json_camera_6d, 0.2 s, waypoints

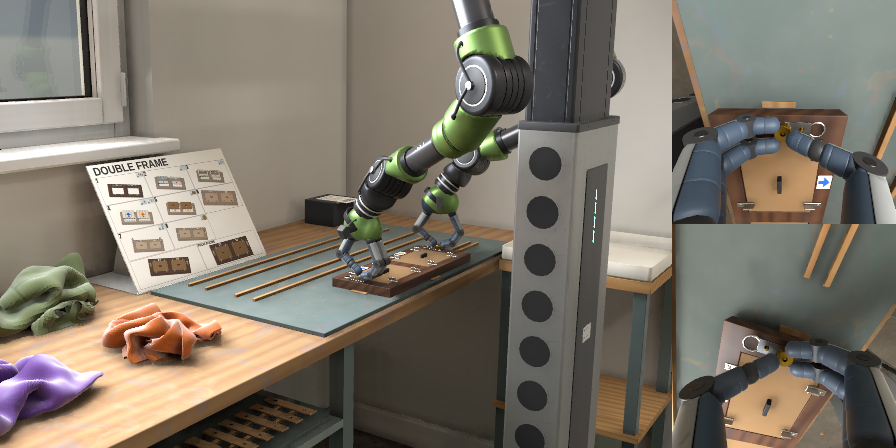R 254 57 2012, -1 98 21, 98 4 -17, 7, tips 0 -13 129, 12 10 131, -12 13 131. L 56 115 1737, 0 98 21, -77 -14 63, 5, tips 0 10 126, 12 -13 131, -12 -11 131. Base. Camera 508, 0 -98 -21
{"right": {"position": [0.254, 0.057, 2.012], "rotation": [0.177, -0.202, 0.963, 0.984, 0.044, -0.172], "gripper": 0.007, "thumb": [0.000, -0.013, 0.129], "index": [0.012, 0.010, 0.131], "middle": [-0.012, 0.013, 0.131]}, "left": {"position": [0.056, 0.115, 1.737], "rotation": [-0.642, 0.155, -0.750, -0.766, -0.135, 0.628], "gripper": 0.005, "thumb": [0.000, 0.010, 0.126], "index": [0.012, -0.013, 0.131], "middle": [-0.012, -0.011, 0.131]}, "base": [0.000, 0.000, 0.000]}

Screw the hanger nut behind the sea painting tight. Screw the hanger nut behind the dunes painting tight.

{"right": {"position": [0.255, 0.053, 2.011], "rotation": [0.091, -0.206, 0.974, 0.996, 0.017, -0.089], "gripper": 0.007, "thumb": [0.000, -0.014, 0.129], "index": [0.012, 0.011, 0.131], "middle": [-0.012, 0.014, 0.131]}, "left": {"position": [0.056, 0.111, 1.736], "rotation": [-0.573, 0.167, -0.802, -0.819, -0.121, 0.560], "gripper": 0.003, "thumb": [0.000, 0.011, 0.126], "index": [0.012, -0.014, 0.131], "middle": [-0.012, -0.012, 0.131]}, "base": [0.000, 0.000, 0.000]}
